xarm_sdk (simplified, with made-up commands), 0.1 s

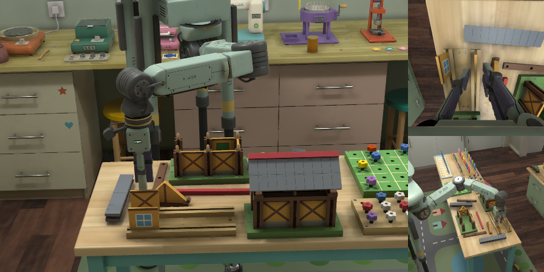R 689 -338 108, 0 0 -100, -93 36 0, 28. Base. Camera 2012 -675 831, -85 32 -41, 37 93 -3
arm.set_servo_cartesian([688.9, -338.0, 108.1, 179.8, 0.2, -111.1])
arm.set_gripper_position(198)
base.move(0.0, 0.0, 0.0)

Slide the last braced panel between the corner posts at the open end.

arm.set_servo_cartesian([689.0, -338.5, 93.6, 180.1, -0.2, -111.1])
